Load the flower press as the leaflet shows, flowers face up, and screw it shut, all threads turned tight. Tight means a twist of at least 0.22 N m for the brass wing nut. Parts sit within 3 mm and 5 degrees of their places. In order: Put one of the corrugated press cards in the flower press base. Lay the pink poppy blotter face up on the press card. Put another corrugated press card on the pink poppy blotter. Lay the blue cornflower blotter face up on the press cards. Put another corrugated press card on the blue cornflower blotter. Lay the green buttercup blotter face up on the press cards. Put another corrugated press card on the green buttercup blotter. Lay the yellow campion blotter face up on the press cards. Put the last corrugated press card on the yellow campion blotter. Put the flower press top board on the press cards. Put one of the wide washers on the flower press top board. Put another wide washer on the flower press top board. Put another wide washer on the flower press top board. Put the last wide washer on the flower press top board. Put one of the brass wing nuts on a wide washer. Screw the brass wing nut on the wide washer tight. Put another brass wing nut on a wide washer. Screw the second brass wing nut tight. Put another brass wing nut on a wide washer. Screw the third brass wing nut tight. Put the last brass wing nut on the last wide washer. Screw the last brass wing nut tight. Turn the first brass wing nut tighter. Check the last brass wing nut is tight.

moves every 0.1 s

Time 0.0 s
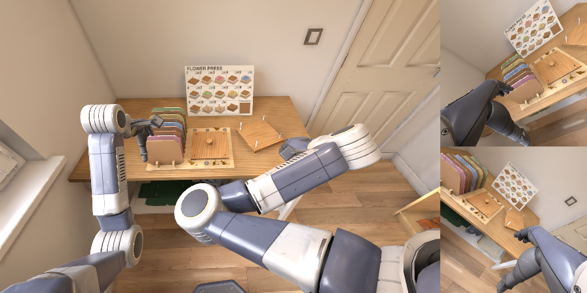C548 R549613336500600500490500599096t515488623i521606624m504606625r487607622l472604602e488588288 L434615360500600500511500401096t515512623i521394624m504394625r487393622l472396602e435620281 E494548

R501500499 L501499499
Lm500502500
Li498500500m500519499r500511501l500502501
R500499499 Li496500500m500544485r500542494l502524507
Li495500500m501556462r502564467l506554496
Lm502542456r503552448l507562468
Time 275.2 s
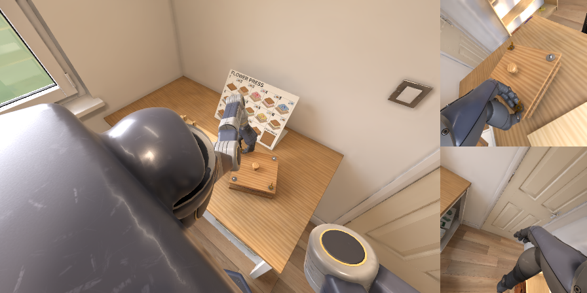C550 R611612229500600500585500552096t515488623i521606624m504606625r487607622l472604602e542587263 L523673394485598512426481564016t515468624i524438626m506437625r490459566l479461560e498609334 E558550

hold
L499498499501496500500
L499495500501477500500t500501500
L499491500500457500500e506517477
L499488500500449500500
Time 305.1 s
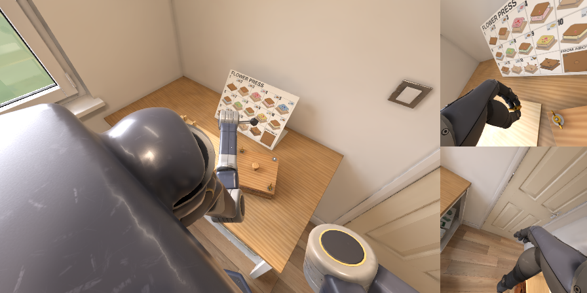C550 R611612229500600500585500552096t515488623i521606624m504606625r487607622l472604602e542587263 L510662406500600500495500400007t515464624i524444625m507442625r490458556l478458551e500627304 E558550

L537494502500532500500
L536495499501532500500t501493498i499504499m499504498r500499500
L537496497501532500500t501492498m499505498
L536497494500532500500
L535497491500532500500m500504498
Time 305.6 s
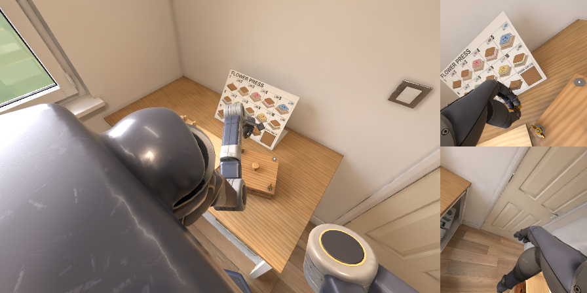C550 R611612229500600500585500552096t515488623i521606624m504606625r487607622l472604602e542587263 L530660405500600500438500422007t515464624i524443626m506442625r490457556l478458551e502624311 E558550

L534498489500532499500
L533499486500532499500
L532499483500532500500
L531500481500532500500
L529501479500532499500
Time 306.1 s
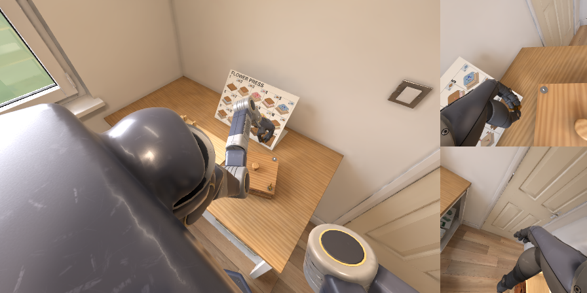C550 R611612229500600500585500552096t515488623i521606624m504606625r487607622l472604602e542587263 L548661397500600500404500472007t515464624i524443626m506442625r490457556l478458551e504619318 E558550

L526502476500532499500
L523503473500530500500
L520503472500528500500
L515502476500524500500
L510502482500518500500
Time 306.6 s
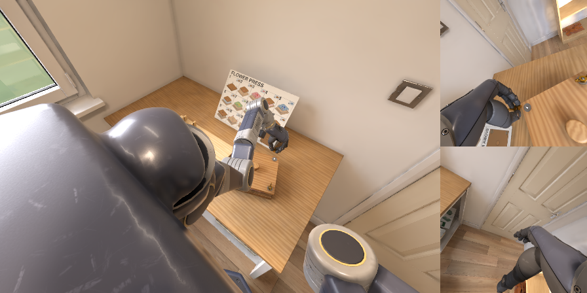C550 R611612229500600500585500552096t515488623i521606624m504606625r487607622l472604602e542587263 L559663384500600500403500524007t515464624i524443626m506442625r490457556l478458551e507615323 E558550

L506501488500511499500
L502500494
hold
hold
L500509498
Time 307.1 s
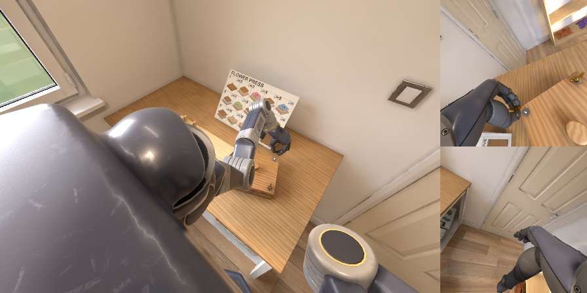C550 R611612229500600500585500552096t515488623i521606624m504606625r487607622l472604602e542587263 L561664382501600500405501531007t515464624i524443626m506442625r490457556l478458551e508614323 E558550

L501519498
L500520498
L500514499
L500507498
hold
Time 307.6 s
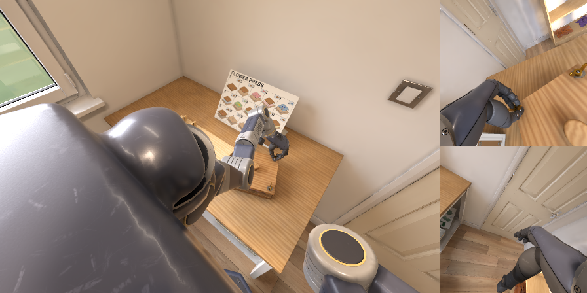C550 R611612229500600500585500552096t515488623i521606624m504606625r487607622l472604602e542587263 L561672382501600500405501530007t515464624i524443626m506442625r490457556l478458551e507614324 E558550

hold
hold
L499500499
L499502499
L499502499
L500502498
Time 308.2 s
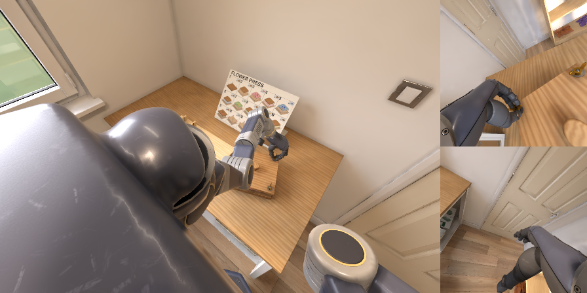C550 R611612229500600500585500552096t515488623i521606624m504606625r487607622l472604602e542587263 L561673382501600500405501530007t515464624i524443626m506442625r490457556l478458551e507615324 E558550

L500501498
hold
hold
hold
L500500498
L500501498
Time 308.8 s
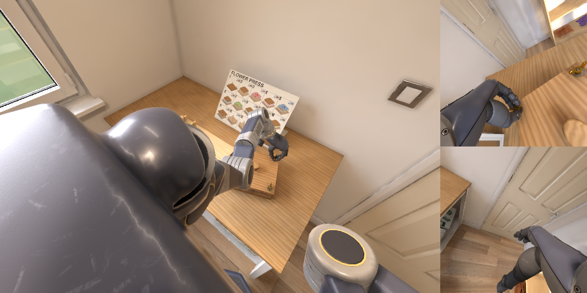C550 R611612229500600500585500552096t515488623i521606624m504606625r487607622l472604602e542587263 L561674382501600500405501530007t515465624i524444626m506442624r490457556l478458551e507615324 E558550

L499501498
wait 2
Lt500496499i499502500m500501500
Lt500499500i500500501m500500501
Lt500502500i500498500m500498500
Lt500503500i500497500m500497500
Lt500504500i500495500m500496500
L500499499i500497500m500497500
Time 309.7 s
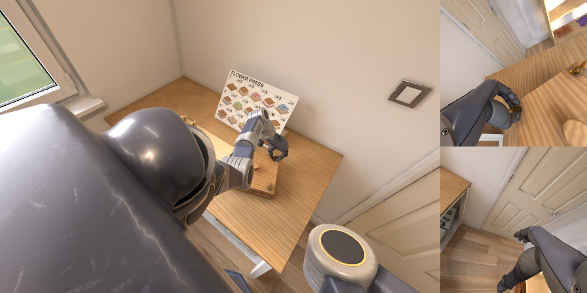C550 R611612229500600500585500552096t515488623i521606624m504606625r487607622l472604602e542587263 L561674381501600500405501530013t515468625i524440626m506439625r490457556l478458551e507615324 E558550

Li500497499m500499500r500501502l500501501
Lr500503503l500501504
Lt500500499r500503504l500501503
Lt500499500r500501506l501501505
Lr500500505
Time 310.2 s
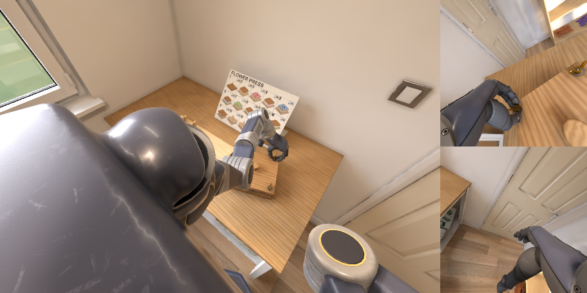C550 R611612229500600500585500552096t515488623i521606624m504606625r487607622l472604602e542587263 L561674382501600500405501530016t515469624i524438625m506438625r490460561l478460555e507614324 E558550

Lr500501503l500500503
Lr500500502l500500502
L501497499502500506500r500500502
L503494500505500516500l501500501
L503490501505487518500l501500501
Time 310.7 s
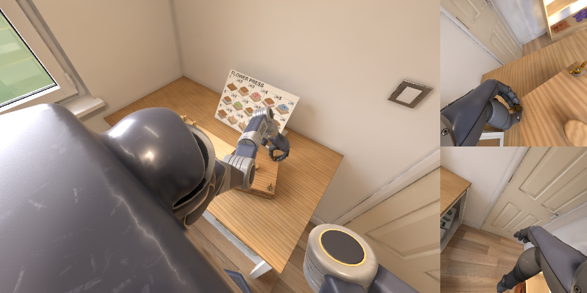C550 R611612229500600500585500552096t515488623i521606624m504606625r487607622l472604602e542587263 L561673382489599503405489530016t515468625i524437625m506438625r490460565l478460558e509613324 E558550

L501488502502464510500r500500501e505512479
L498488500500449502500l500501501e500519469
L496487500500444500500
L495489500500445500500
L496495500500446500500
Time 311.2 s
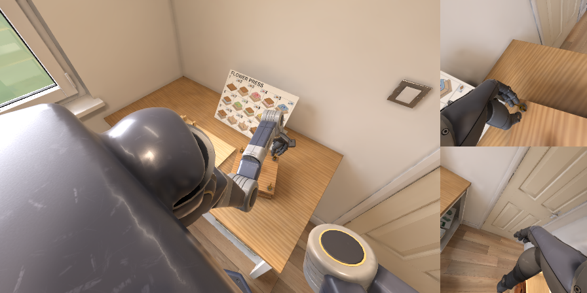C550 R611612229500600500585500552096t515488623i521606624m504606625r487607622l472604602e542587263 L560667383483598489418480447016t515468625i524437625m506437625r490460566l478461559e508621310 E558550

L498498499500447500500
L498499498500447500500
L498499497500447500500
L498499497500446500500
L498500497500445501500
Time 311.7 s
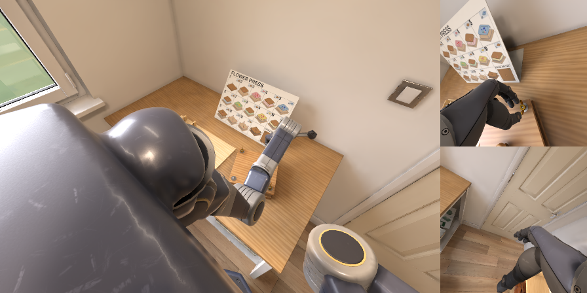C550 R611612229500600500585500552096t515488623i521606624m504606625r487607622l472604602e542587263 L560667382499598480492480402016t515468625i524437625m506438625r490460566l478461560e513622303 E558550

L499501496500444501500
L499505497501456500500
L499511498501479500500
L499512499500508500500
L500508501499536500500
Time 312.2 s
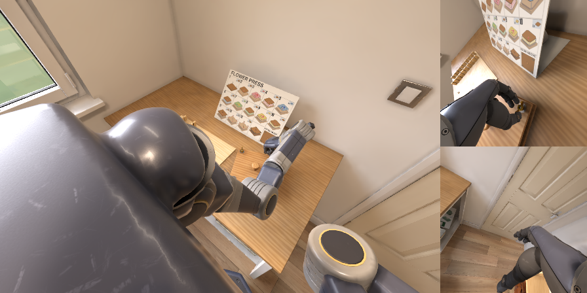C550 R611612229500600500585500552096t515488623i521606624m504606625r487607622l472604602e541587263 L559671381510598484552481417016t515468625i524437625m506438625r490460566l478461560e518617305 E558550

L500504501499551500500
L501500501500555500500
L501499501500554500500
L502500500500553499500t499500499i500501500
L502500500500553499500
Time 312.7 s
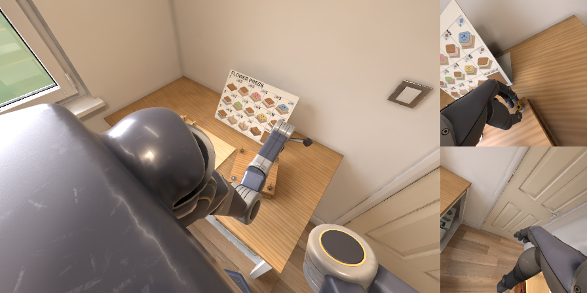C550 R611612229500600500585500552096t515488623i521606624m504606625r487607622l472604602e542587263 L560672382491598482459480411017t516469625i524437625m506438625r490460566l478461560e509623305 E558550

L502499499500553499500i500502500
L502499498500553499500t498499500
L502499497500555500500
L502499497500556500500t499499500e508481531
L501499496500557499500
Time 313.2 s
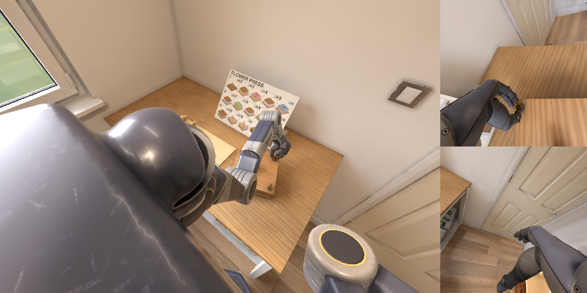C550 R611612229500600500585500552096t515488623i521606624m504606625r487607622l472604602e542587263 L561672383480598498403480490016t514469624i524437626m506438625r490460566l478461560e509618317 E558550

L501499496500557499500i500502499
L500499496500555500500
L499497497500535500500t501500500
L498494498500495500500i500502500
L498491499501464500500
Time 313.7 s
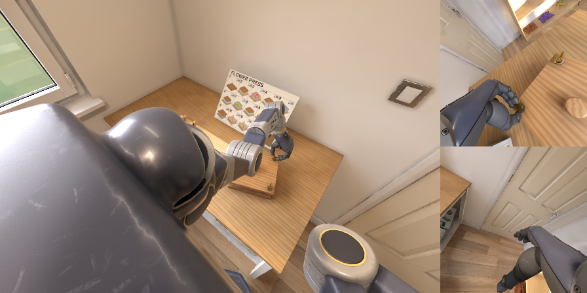C550 R611612229500600500585500552096t515488623i521606624m504606625r487607622l472604602e542587263 L561671382483598510416480551016t515469624i524438625m506438625r490460566l478461560e511607329 E558550

L498488500501452500500
L498487501500448500500i500501500
L498492501500447500500i500499500
L498497500500447500500i500498500e500516470
L498499499500448500500
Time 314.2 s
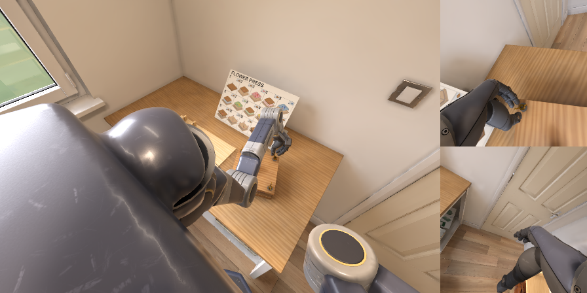C550 R611612229500600500585500552096t515488623i521606624m504606625r487607622l472604602e542587263 L561667383482598491411480459016t515469624i524439625m506438625r490460566l478461560e509620312 E558550

L497499499501449500500
L497499499501451500500
L498499498500451500500
L498499497500450500500
L498499497500449500500
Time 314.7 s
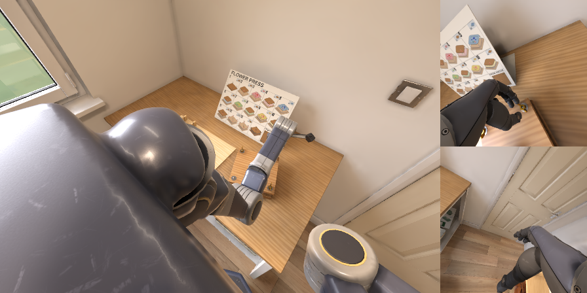C550 R611612229500600500585500552096t515488623i521606624m504606625r487607622l472604602e542587263 L560667382497598481482480404016t515469624i524438625m506438625r490460566l478461560e511622303 E558550

L499499497500448500500
L499499497500448500500
L499499497500447500500
L499499497500447501500
L499500496500447501500
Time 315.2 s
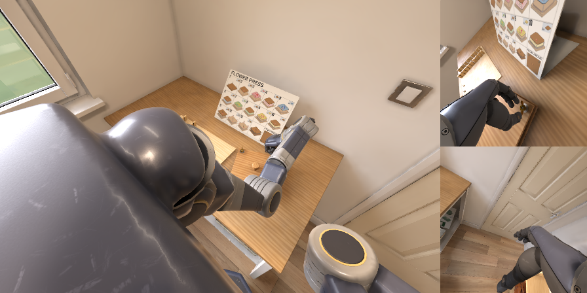C550 R611612229500600500585500552096t515488623i521606624m504606625r487607622l472604602e542587263 L560667381513598485564480426016t515469624i524438625m506438625r490460566l478461560e523613307 E558550

L499502497500452500500
L500508498501471500500
L499512499501496500500
L498510500500524499500
L499505501499544499500
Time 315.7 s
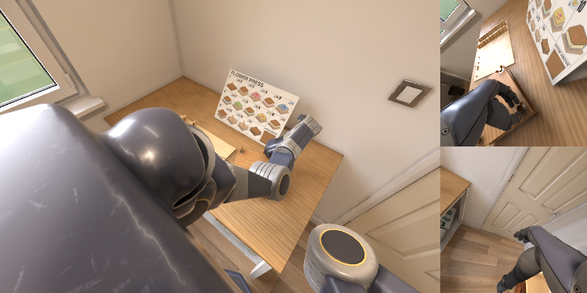C550 R611612229500600500585500552096t515488623i521606624m504606625r487607622l472604602e542587263 L560671381518598491588480456016t515469624i524438625m506438625r490460566l478461560e526608311 E558550

L499501500500552500500
L499500501501554500500
L500500501500554500500t498499500
L500499501500553500500t497499500
L501499501500552500500i500501500
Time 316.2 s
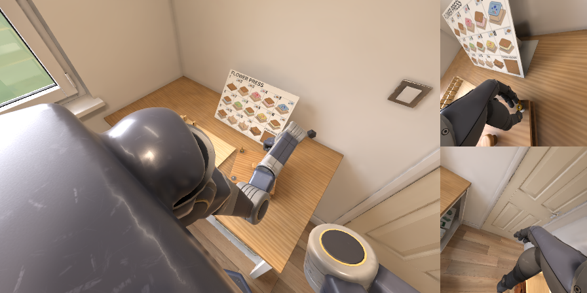C550 R611612229500600500585500552096t515488623i521606624m504606625r487607622l472604602e542587263 L560672382502598480510480403017t517469625i524437625m506438625r490460566l478461560e513621303 E558550

L501500501500550499500t497499500
L502500500500549499500i500502500
L502499499500549499500t497499499
L502499499500550499500e499494515
L502500499500550499500
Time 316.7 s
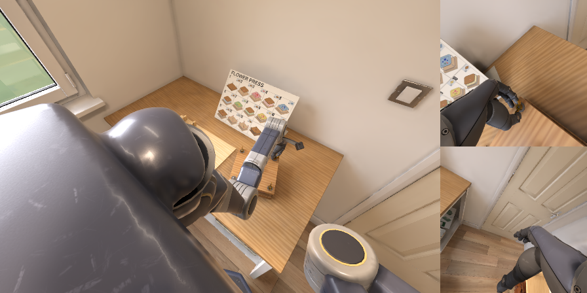C550 R611612229500600500585500552096t515488623i521606624m504606625r487607622l472604602e542587263 L560672383485598487427480435016t514469624i524437626m506438625r490460566l478461560e508622308 E558550

L502500498500551500500i500502499
L501499497500553500500i500502499
L501499497500554500500t500499500
L501499497500554500500
L500498496500554499500t501499500i500502500
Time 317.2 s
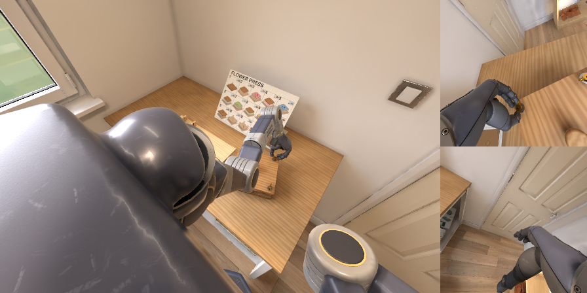C550 R611612229500600500585500552096t515488623i521606624m504606625r487607622l472604602e542587263 L562673383480598505406480527016t513469624i524438625m506438625r490460566l478461560e510612324 E558550

L499498496500548499500
L498499497500528500500t501498500
L498499497500509500500
Lt501499500
hold
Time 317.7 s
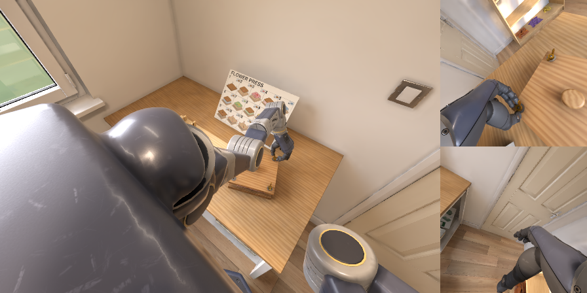C550 R611612229500600500585500552096t515488623i521606624m504606625r487607622l472604602e542587263 L562672382486598513427481566015t515468624i524438626m506438625r490460566l478461560e513603332 E558550

L499499498500500500500
L499498499500496500500t500501500
L499495500500479500500
L499492500500461500500
L498489500501452500500i500500499
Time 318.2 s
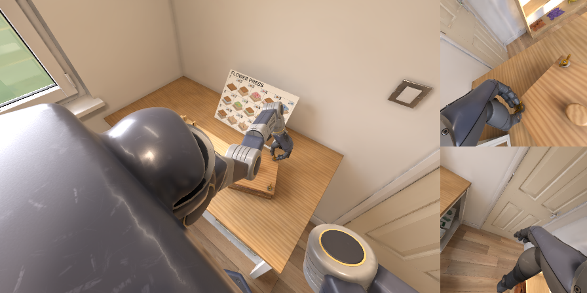C550 R611612229500600500585500552096t515488623i521606624m504606625r487607622l472604602e542587263 L561671383482598508411481540015t515469624i524439625m506438625r490460566l478461560e511610327 E558550

L498487500501449500500i500499500
L498490500500448500500e499520469
L498495500500447500500
L498498500500448500500i500499500
L498499499500449500500
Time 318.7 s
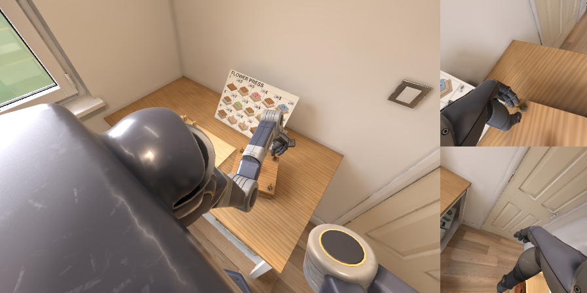C550 R611612229500600500585500552096t515488623i521606624m504606625r487607622l472604602e542587263 L560667383484598489417480447016t515469624i524438625m506438625r490460566l478461560e508621310 E558550

L498499499500450500500
L498499498500451500500
L498499498500450500500
L498499497500450501500
L498499497500449501500
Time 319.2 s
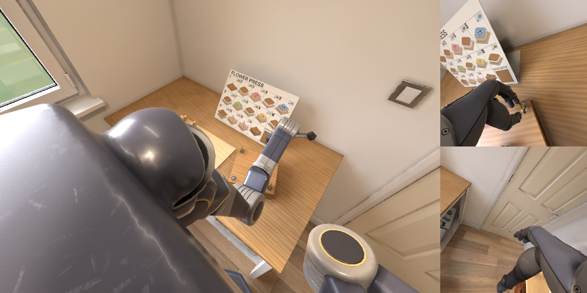C550 R611612229500600500585500552096t515488623i521606624m504606625r487607622l472604602e542587263 L560667382499598480495480402016t515469624i524437625m506438625r490460566l478461560e512622303 E558550

L498499497500447500500
L498499497500447500500
L499498496500447500500
L500499496500447500500
L500501497500448501500
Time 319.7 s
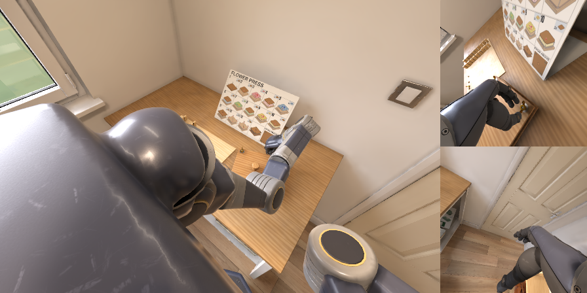C550 R611612229500600500585500552096t515488623i521606624m504606625r487607622l472604602e542587263 L560667381517598488580480444016t515469624i524437625m506438625r490460566l478461560e525611308 E558550

L500506498501465501500
L499512499501488500500
L498512499500516499500
L498506500499540500500
L499502501500551500500
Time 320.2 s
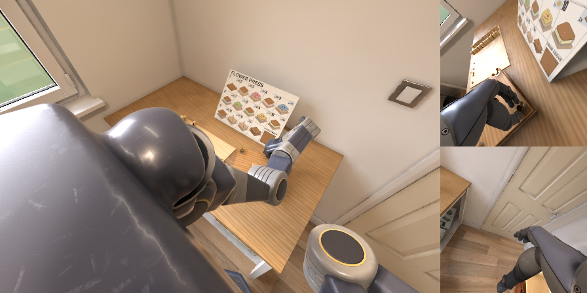C550 R611612229500600500585500552096t515488623i521606624m504606625r487607622l472604602e542587263 L560672381517598490586480453016t515469624i524437625m506438625r490460566l478461560e524611309 E558550

L500500501500553499500
L500499501500553500500
L500500501500553500500i500501500
L501500501500552499500t498499500
L501500501500551499500i500502500
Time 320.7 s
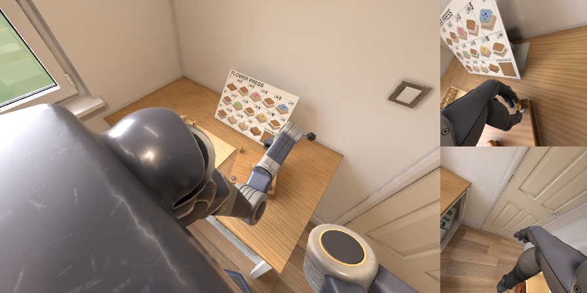C550 R611612229500600500585500552096t515488623i521606624m504606625r487607622l472604602e542587263 L560672382499598480497480402018t516470624i524436625m506438625r490460566l478461560e512622303 E558550

L501499500500550500500t498498500e491504504
L502499499500549500500i500502500
L502500499500549499500
L502500499500550499500
L501499498500551500500i500502499
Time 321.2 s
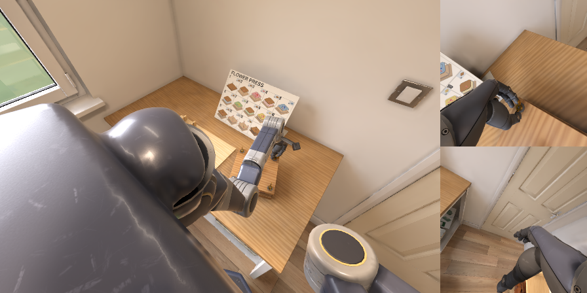C550 R611612229500600500585500552096t515488623i521606624m504606625r487607622l472604602e542587263 L561672383484598488419480445016t514469625i524437626m506438625r490460566l478461560e508622309 E558550

L501499497500553500500i500502499
L501499497500554499500
L501499496500554499500
L501499496500553500500t501500500i500502500
L500498496500551500500
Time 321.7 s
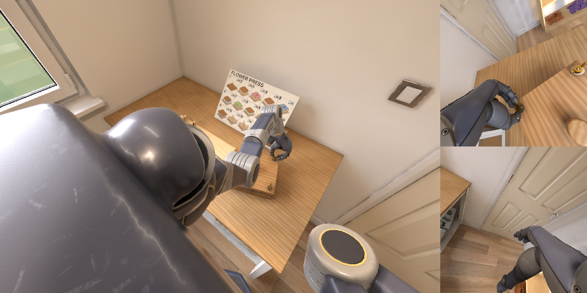C550 R611612229500600500585500552096t515488623i521606624m504606625r487607622l472604602e542587263 L562672382482598508410480540016t514469625i524438625m506438625r490460566l478461560e511610327 E558550

L498496497500520499500t501500499
L498493499501479499500
L498490500501457500500
L498487500500450500500
L498489500500447500500i500499500e499520469
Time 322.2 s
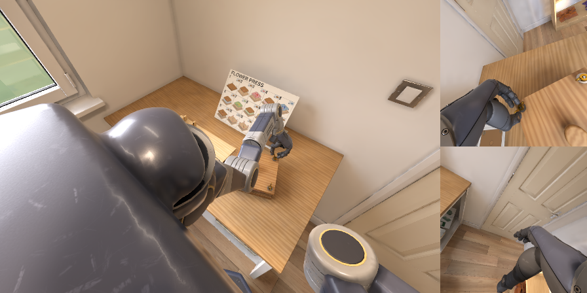C550 R611612229500600500585500552096t515488623i521606624m504606625r487607622l472604602e542587263 L561668383481598502402481510015t516469624i524439625m506438625r490460566l478461560e509615321 E558550

L498494500500447500500t499500501
L498498500500448500500
L497499500500448500500
L497499499500449500500
L497499498500451500500
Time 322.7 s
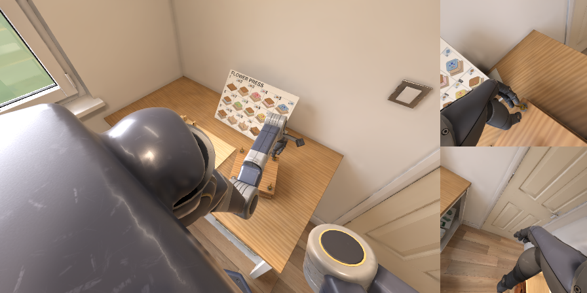C550 R611612229500600500585500552096t515488623i521606624m504606625r487607622l472604602e542587263 L560667383488598484439480423016t515469625i524438625m506438625r490460566l478461560e509623306 E558550

L498499498500451501500
L498499498500450501500
L499499497500449500500
L499499497500448500500
L498499497500447500500
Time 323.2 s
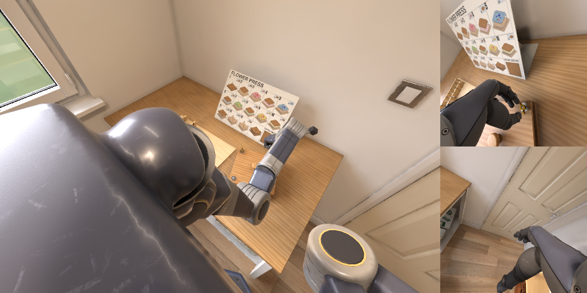C550 R611612229500600500585500552096t515488623i521606624m504606625r487607622l472604602e542587263 L560667382506598481528480406016t515469625i524438625m506438625r490460566l478461560e516619303 E558550

L499499496501447500500
L499499496500447501500
L500500497500447501500
L500504498500459500500
L499511498500480500500
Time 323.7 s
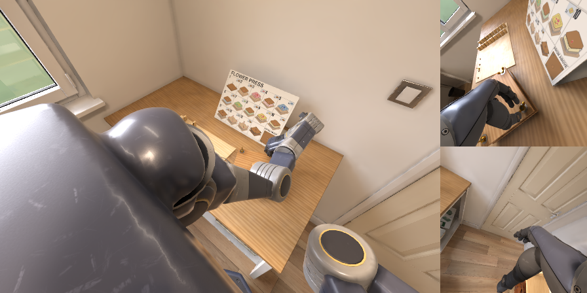C550 R611612229500600500585500552096t515488623i521606624m504606625r487607622l472604602e542587263 L560668381518598493592480467016t515469625i524438625m506438625r490460566l478461560e528605313 E558550

L499511498
hold
hold
L499499499
hold
hold
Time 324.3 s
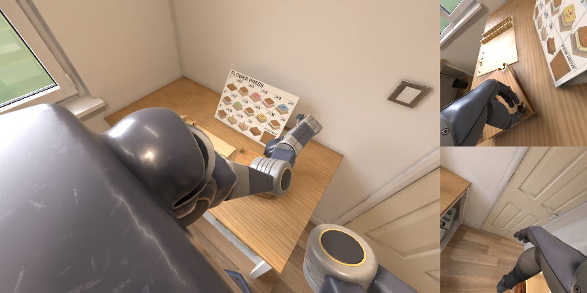C550 R611612229500600500585500552096t515488623i521606624m504606625r487607622l472604602e542587263 L560671381518598494594481472016t515469625i524438625m506438625r490460566l478461560e528604315 E558550

L499501500500523500500
L499503501500546499500
L498502500500553499500
L499499501501553500500
L500500501501553500500
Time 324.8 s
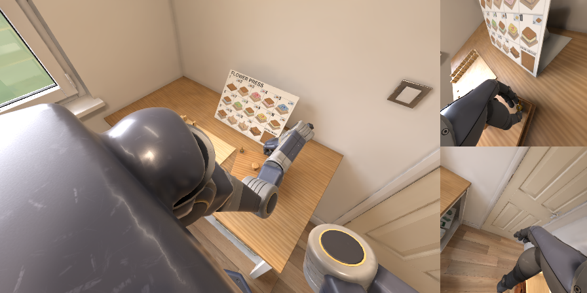C550 R611612229500600500585500552096t515488623i521606624m504606625r487607622l472604602e542587263 L560672382510598483549480415017t516469625i524437626m506438625r490460566l478461560e518617305 E558550

L500500501500553500500t499499499e481516491
L501500501500552500500
L501500500500550500500t498499499
L501499500500549500500
L501499500500549500500
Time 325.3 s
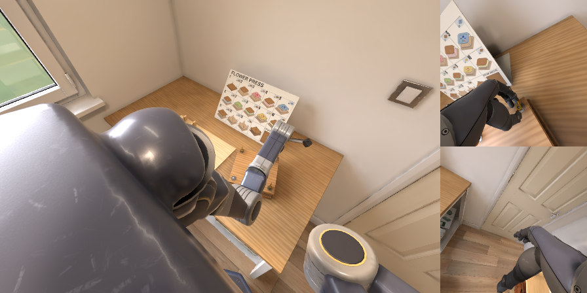C550 R611612229500600500585500552096t515488623i521606624m504606625r487607622l472604602e542587263 L560672382491598482458480412017t515469624i524437626m506438625r490460566l478461560e510623304 E558550

L502500499500549499500i500502499
L502500498500550499500
L502499498500552500500
L502499497500553500500
L501499497500554500500i500501500
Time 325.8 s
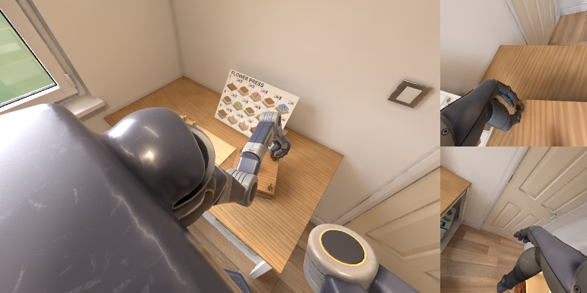C550 R611612229500600500585500552096t515488623i521606624m504606625r487607622l472604602e542587263 L561672383480598497403480485016t514469624i524437625m506438625r490460566l478461560e509618316 E558550

L501499496500554500500t501495499i499502500m500502499r500500499l500500499
L500499496500553500500t501492498i499503499m500504499r500500497l501500497
L499498496500546500500
L499495498500511499500t500495499m500502500r500500497l501499497
L499492500500474499500t499501500i500501500m500499500r500500497l501500497
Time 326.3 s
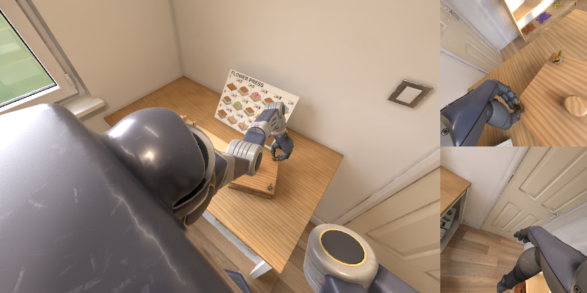C550 R611612229500600500585500552096t515488623i521606624m504606625r487607622l472604602e542587263 L562672382484598511419480555008t516463623i523439624m506442624r490460563l479461557e511607329 E558550

L498489500500455500500t499501500l500499498e496526471
L498487500500449501500t500506501i501498501m500496501r500500501l500500501e498524467
L498490500501447500500t500504501r500500503l500500502
L498495500501447500500
L498498500500448500500r500500502l500500502
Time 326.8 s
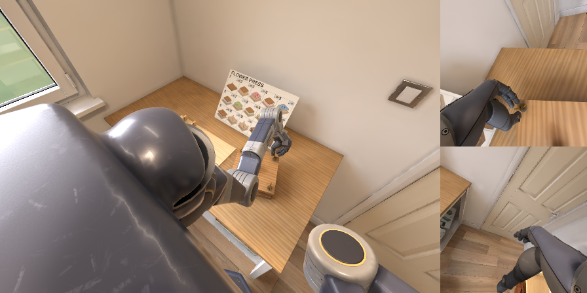C550 R611612229500600500585500552096t515488623i521606624m504606625r487607622l472604602e542587263 L561667383481598494408480466015t515468624i524438625m506438625r490460564l479461557e509620313 E558550

L497499500500449500500r500500502
L497499499500450500500l500500502
L498499498500451500500
L498499498500451500500
L498499497500450500500l500500501
